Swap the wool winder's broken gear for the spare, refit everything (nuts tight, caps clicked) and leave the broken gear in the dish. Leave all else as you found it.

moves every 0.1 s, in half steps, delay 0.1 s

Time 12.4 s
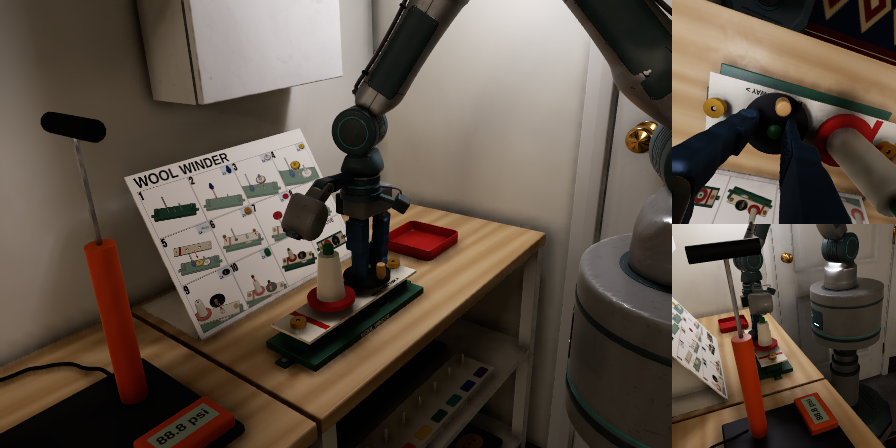C522 R504614467498600497434497425032e563475451

R507502505500500500475
hold
hold
hold
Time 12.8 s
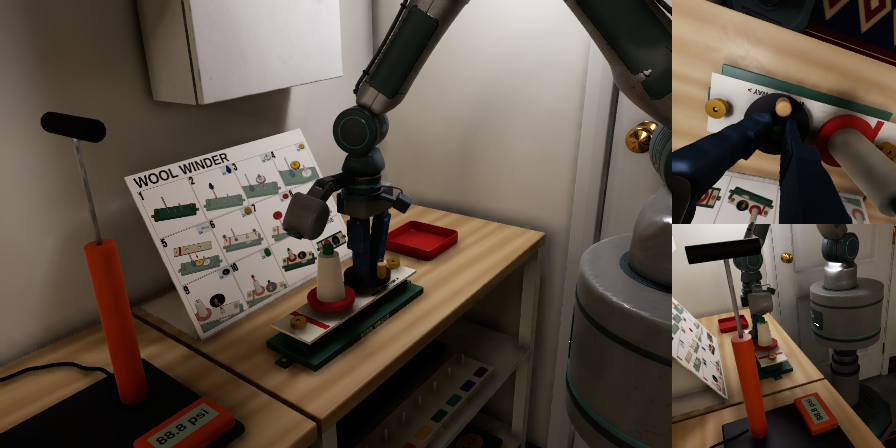C522 R505614467498600497434497425017e563475451

hold
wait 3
R504496500
R504490500
R504484500
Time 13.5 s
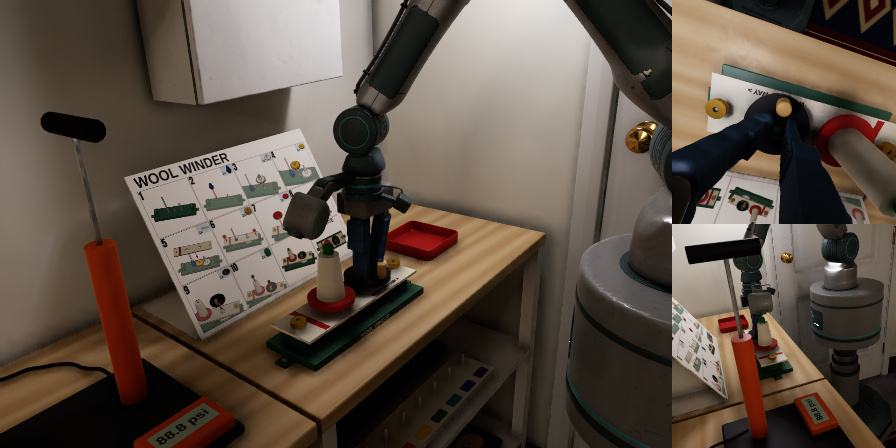C522 R505614467498600497434496425016e564475451

R504482500
R504482500
R504478500
R502468500
